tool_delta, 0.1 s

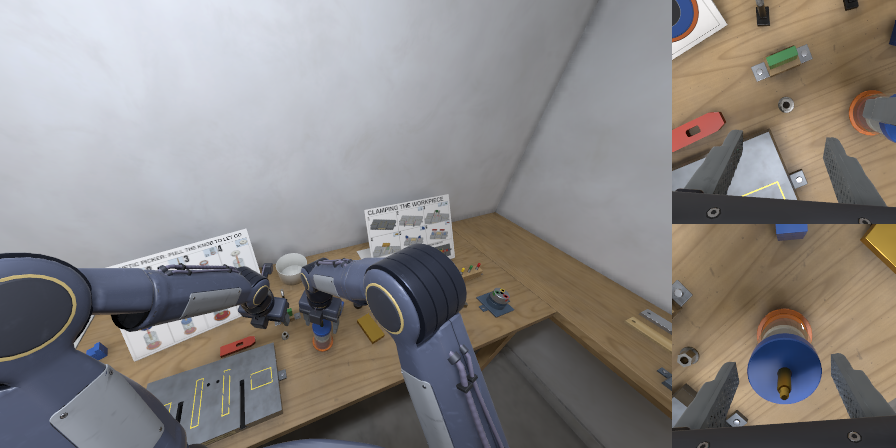R -43 644 373, 0 100 0, 96 0 -29, 76. L -178 596 360, 3 97 25, 99 0 -14, 66. Base. Camera 749, 0 58 81, 100 0 0

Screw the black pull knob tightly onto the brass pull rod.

R500500493 L500500500 B500500500
